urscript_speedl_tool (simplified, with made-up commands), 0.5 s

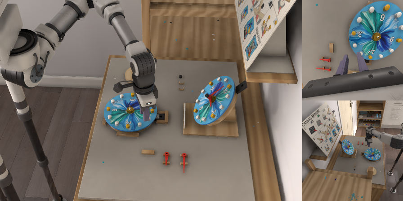R -34 980 938, 0 100 0, -30 0 95, 26. Base. Camera 1089, -1 70 72, 100 1 0

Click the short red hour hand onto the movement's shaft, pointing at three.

speedl(in_tool([-0.038, -0.177, 0.020, 0.00, 0.01, -1.62]), a=5)
rq_move(194)
set_base([0.000, 0.000, 0.000])
